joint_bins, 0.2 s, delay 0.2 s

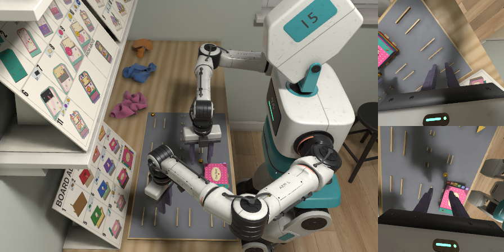R joints 95 7 -92 96 94 -88 -8, 383 44 888, 0 1 -100, -99 -13 0, 52. L joints 103 44 -106 91 99 -83 15, 506 243 884, 0 0 -100, 50 86 0, 26. Torso joints 306. Base. Camera 417 828 1863, 1 -70 -71, -100 -2 1

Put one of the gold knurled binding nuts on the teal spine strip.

127 152 127 123 126 127 86 52 129 112 132 144 129 130 160 51 128 128 128 128
